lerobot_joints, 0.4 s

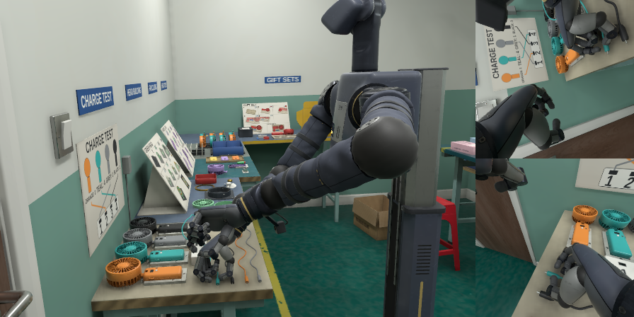R joints 35 -2 -69 78 11 -54 80, 476 210 0, -12 52 -84, 99 9 -8, 6, tips 17 32 106, 18 63 108, 6 43 75, -10 40 66, -21 39 59. L joints 84 73 -119 129 -7 -59 37, 506 337 141, 56 60 -58, -73 68 0, 12, tips 17 -28 106, 18 -66 107, 6 -44 74, -10 -40 66, -21 -39 59. Torso joints 709. Base. Camera 397 1113 521, 1 -98 -21, -100 -1 -3
{"right_j1.pos": 34.9, "right_j2.pos": -1.8, "right_j3.pos": -68.7, "right_j4.pos": 78.2, "right_j5.pos": 11.5, "right_j6.pos": -54.0, "right_j7.pos": 80.1, "right_grip.pos": 7, "right_thumb_x.pos": 17.3, "right_thumb_y.pos": 31.5, "right_thumb_z.pos": 106.1, "right_index_x.pos": 17.9, "right_index_y.pos": 62.8, "right_index_z.pos": 107.8, "right_middle_x.pos": 6.0, "right_middle_y.pos": 43.2, "right_middle_z.pos": 74.6, "right_ring_x.pos": -9.7, "right_ring_y.pos": 40.2, "right_ring_z.pos": 65.7, "right_little_x.pos": -21.5, "right_little_y.pos": 39.1, "right_little_z.pos": 59.5, "left_j1.pos": 83.8, "left_j2.pos": 72.7, "left_j3.pos": -119.3, "left_j4.pos": 128.8, "left_j5.pos": -7.2, "left_j6.pos": -58.9, "left_j7.pos": 37.4, "left_grip.pos": 12, "left_thumb_x.pos": 17.2, "left_thumb_y.pos": -27.9, "left_thumb_z.pos": 106.2, "left_index_x.pos": 17.7, "left_index_y.pos": -65.6, "left_index_z.pos": 107.4, "left_middle_x.pos": 6.3, "left_middle_y.pos": -43.6, "left_middle_z.pos": 74.0, "left_ring_x.pos": -9.9, "left_ring_y.pos": -40.1, "left_ring_z.pos": 65.6, "left_little_x.pos": -21.0, "left_little_y.pos": -38.7, "left_little_z.pos": 59.3, "t1.pos": 709.1, "forward.pos": 0.0, "left.pos": 0.0, "turn_left.pos": 0.0}

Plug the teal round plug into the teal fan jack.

{"right_j1.pos": 34.4, "right_j2.pos": -1.4, "right_j3.pos": -70.4, "right_j4.pos": 77.7, "right_j5.pos": 6.0, "right_j6.pos": -50.7, "right_j7.pos": 82.8, "right_grip.pos": 7, "right_thumb_x.pos": 17.2, "right_thumb_y.pos": 31.5, "right_thumb_z.pos": 106.1, "right_index_x.pos": 17.5, "right_index_y.pos": 62.2, "right_index_z.pos": 107.8, "right_middle_x.pos": 5.9, "right_middle_y.pos": 43.2, "right_middle_z.pos": 74.7, "right_ring_x.pos": -9.7, "right_ring_y.pos": 40.2, "right_ring_z.pos": 65.8, "right_little_x.pos": -20.7, "right_little_y.pos": 39.3, "right_little_z.pos": 59.3, "left_j1.pos": 83.8, "left_j2.pos": 72.7, "left_j3.pos": -119.3, "left_j4.pos": 128.8, "left_j5.pos": -7.3, "left_j6.pos": -58.9, "left_j7.pos": 37.5, "left_grip.pos": 12, "left_thumb_x.pos": 18.0, "left_thumb_y.pos": -28.7, "left_thumb_z.pos": 106.3, "left_index_x.pos": 17.6, "left_index_y.pos": -65.2, "left_index_z.pos": 107.2, "left_middle_x.pos": 6.3, "left_middle_y.pos": -43.6, "left_middle_z.pos": 74.2, "left_ring_x.pos": -9.9, "left_ring_y.pos": -40.1, "left_ring_z.pos": 65.7, "left_little_x.pos": -21.6, "left_little_y.pos": -38.8, "left_little_z.pos": 59.3, "t1.pos": 709.4, "forward.pos": 0.0, "left.pos": 0.0, "turn_left.pos": 0.0}
